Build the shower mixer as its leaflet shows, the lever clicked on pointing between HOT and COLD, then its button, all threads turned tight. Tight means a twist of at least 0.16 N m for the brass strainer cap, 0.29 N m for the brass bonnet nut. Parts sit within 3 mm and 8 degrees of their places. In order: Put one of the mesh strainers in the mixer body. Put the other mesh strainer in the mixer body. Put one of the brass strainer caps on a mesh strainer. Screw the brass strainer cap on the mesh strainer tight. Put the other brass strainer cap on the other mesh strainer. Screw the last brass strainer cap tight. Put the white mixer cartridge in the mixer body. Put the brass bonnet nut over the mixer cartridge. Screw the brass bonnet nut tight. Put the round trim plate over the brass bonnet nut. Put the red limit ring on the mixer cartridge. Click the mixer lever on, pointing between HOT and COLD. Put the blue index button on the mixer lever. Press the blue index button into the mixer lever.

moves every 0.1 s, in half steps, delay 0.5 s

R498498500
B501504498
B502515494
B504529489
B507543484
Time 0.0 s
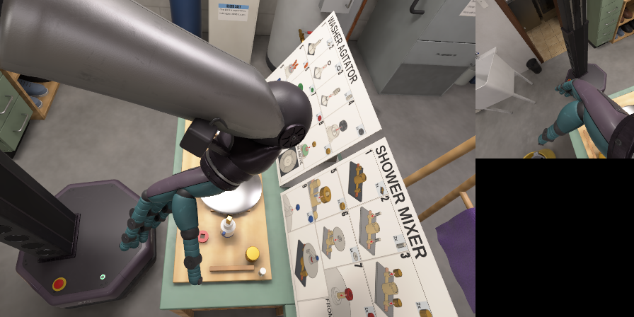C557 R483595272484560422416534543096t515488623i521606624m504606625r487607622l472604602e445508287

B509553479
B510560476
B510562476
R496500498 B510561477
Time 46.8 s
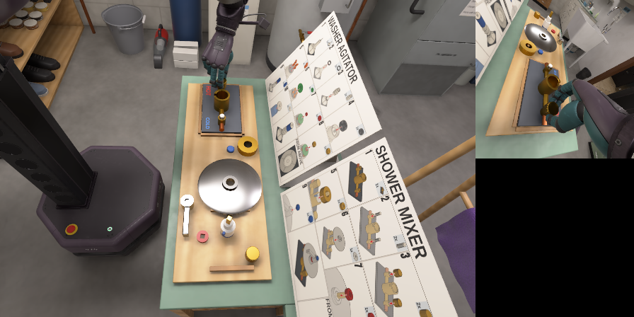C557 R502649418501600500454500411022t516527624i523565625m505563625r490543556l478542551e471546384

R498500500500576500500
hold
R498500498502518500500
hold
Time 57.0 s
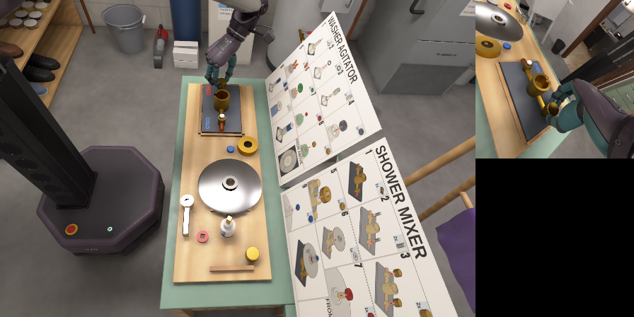C557 R502649417500600499416500446022t515527624i524564625m506564625r490543556l478542551e469552384

hold
hold
hold
Rt504520494i498491497m500492497
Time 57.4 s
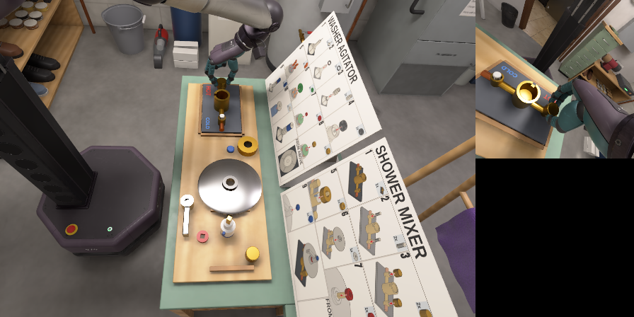C557 R502649417500600500400500498022t515527624i524564625m506564625r490543556l478542551e467556377

Rt501507498i499497499m500497499
R500498500500498498500t500499500i500501500m500501500
R500498498500494498500t500497500i500503500m500503500
R500494500500488498500t500496500i500505500m500505500
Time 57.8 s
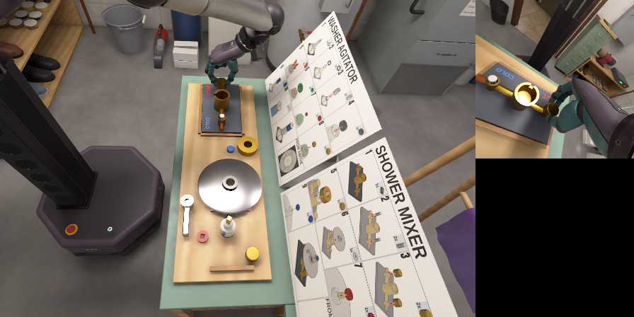C557 R502649417500600500400500503022t515527624i524564625m506564625r490543556l478542551e467557375

R500488498502482500500t500493500i500510500m500510500r500498504l501498502
R500484500502470500500t500495500i500507500m500508500r500499504l500499503
R500482498500456500500m500504500r500498507l501498506
R498486500500424500500t501500500r500500504
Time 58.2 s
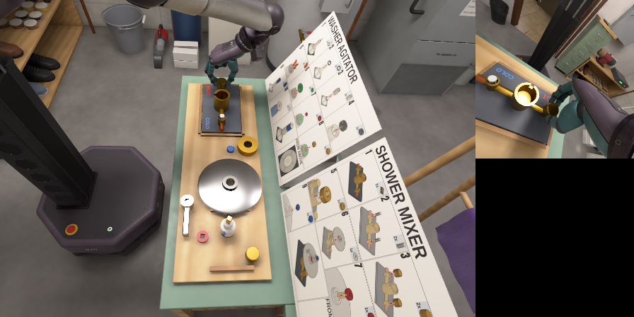C557 R502649417500600500400500503026t515525624i524565625m506565625r490543556l478542551e467557375

R498490500500392500500t500501500r500500503l500500503
R500494500500368500500m501500500r500500502l500500502
R500496500500358500500r500500502l500500502
R500496500498354500500
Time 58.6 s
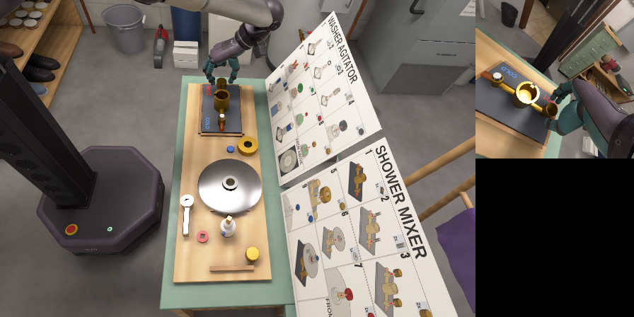C557 R502648417500600500400500492041t515519624i524574625m506575625r490542559l478540554e467556376

R498498498498352500500r500499501
R498498498498352500500r500499501e507440493
R498498498500350500500
R496498500500352500500
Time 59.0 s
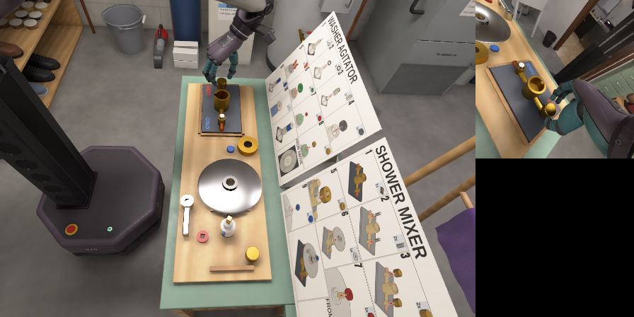C557 R502647417500600501419501442040t515519624i524574625m506574625r490541564l478539558e469551382

R496496500500352500500
R494498501500352500500e496430464
R494498501500352500500
R494498499500352500500e489436449
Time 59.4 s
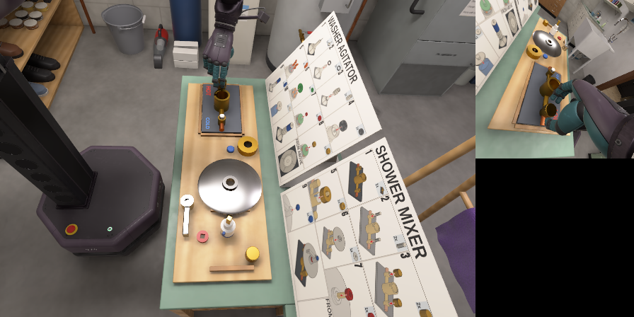C557 R503647417500600500484500401040t515519624i524574625m507574625r490540565l478539559e471543384

R494498499500352500500
R494498499500352500500e478448428
R494498499500352500500
R494498499502352500500
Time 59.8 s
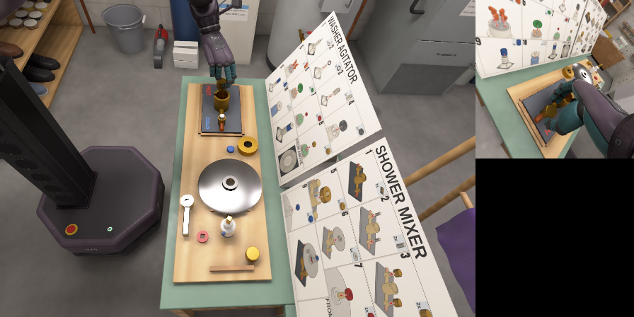C557 R503646418500600500559500419040t515519624i524574625m507574625r490540566l478539559e471532380

R494498499502350500500
R494500497502350500500
R493500493500350500500
R497500490500352500500e454574388
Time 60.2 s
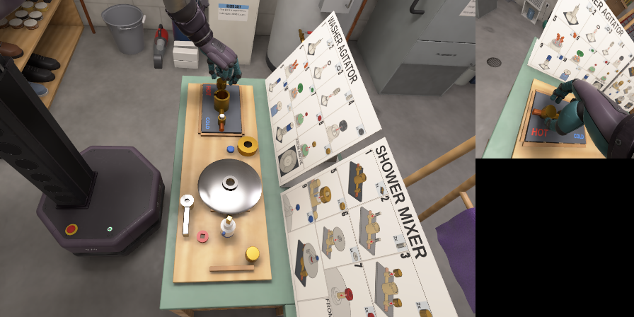C557 R503646418500600500599500484040t515519624i524574625m507574625r490540566l479539559e469522372

R501500486500352498500
R503498488502354500500
R505498489502354500500
R505498491502354500500
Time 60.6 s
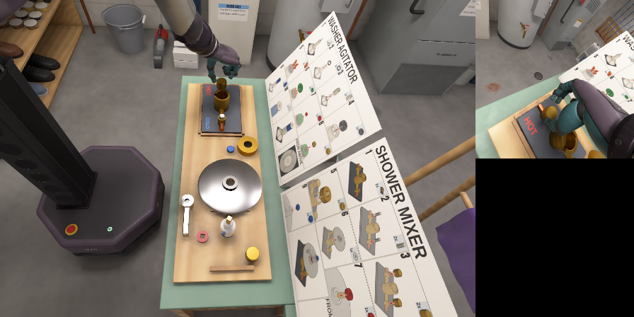C557 R502646419500600500580500560040t515519624i524574625m507574625r490540566l479539559e465519359

R503498494502352502500
R502496498502352502500
R502496500500352502500
R502496502500352502500
